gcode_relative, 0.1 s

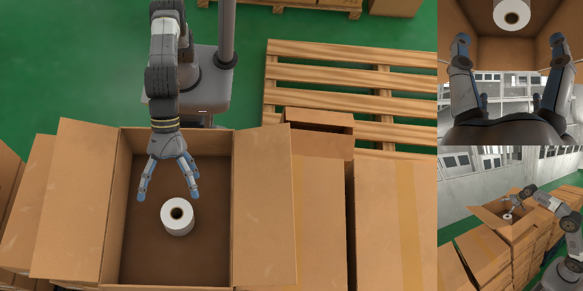R 546 78 1454, 74 11 -66, 36 77 53, 126, tips 0 -78 120, 78 0 120, 0 78 120, -78 0 120. Camera 844 215 2361, -41 -4 -91, -10 99 0

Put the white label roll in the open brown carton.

G91 G1 X-18.9 Y-2.8 Z13.0 A-0.1 B0.7 C0.0 S126.1
